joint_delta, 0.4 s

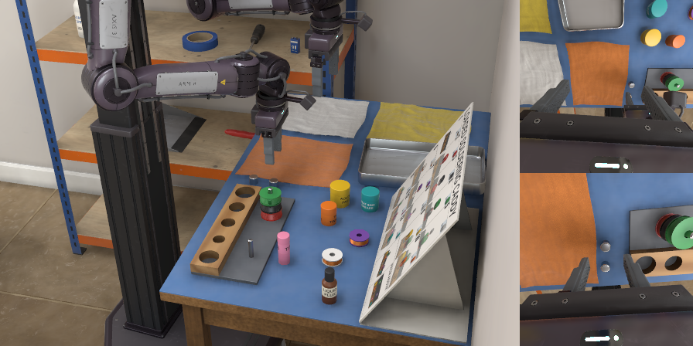R joints -8 11 -48 97 -10 -83 54, 267 2 875, 0 -1 -100, 8 -100 1, 51. L joints -12 0 -17 118 -13 -107 29, 360 108 1023, 0 0 -100, 0 -100 0, 110. Torso joints 945. Base. Camera 809 -1360 1755, -33 78 -54, 93 37 -4

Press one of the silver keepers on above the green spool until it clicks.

R514498485446511546503496 B500500500
